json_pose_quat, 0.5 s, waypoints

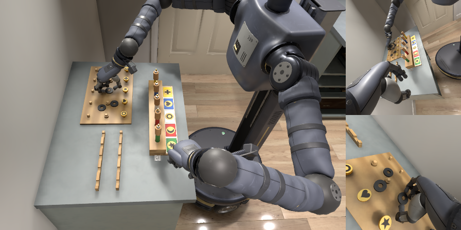R 614 -121 6, 0 0 -100, 98 20 0, 21, tips 17 22 107, 17 71 108, 6 44 74, -10 40 66, -22 39 60. L 414 390 204, 0 0 -100, -21 98 0, 31, tips 15 -24 124, 24 -70 125, 6 -70 125, -10 -40 66, -21 -39 60. Base. Camera 571 695 829, -19 -61 -77, -98 21 8
{"right": {"position": [0.614, -0.121, 0.006], "rotation": [0.000, -0.631, -0.776, 0.001], "gripper": 0.021, "thumb": [0.017, 0.022, 0.107], "index": [0.017, 0.071, 0.108], "middle": [0.006, 0.044, 0.074], "ring": [-0.010, 0.040, 0.066], "little": [-0.022, 0.039, 0.060]}, "left": {"position": [0.414, 0.390, 0.204], "rotation": [0.001, -0.105, 0.994, 0.001], "gripper": 0.031, "thumb": [0.015, -0.024, 0.124], "index": [0.024, -0.070, 0.125], "middle": [0.006, -0.070, 0.125], "ring": [-0.010, -0.040, 0.066], "little": [-0.021, -0.039, 0.060]}, "base": [0.000, 0.000, 0.000]}

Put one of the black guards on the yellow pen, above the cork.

{"right": {"gripper": 0.014, "thumb": [0.018, 0.027, 0.107], "index": [0.017, 0.067, 0.107]}, "left": {"gripper": 0.030, "thumb": [0.016, -0.024, 0.124], "index": [0.024, -0.069, 0.125], "ring": [-0.010, -0.040, 0.065], "little": [-0.021, -0.039, 0.059]}}
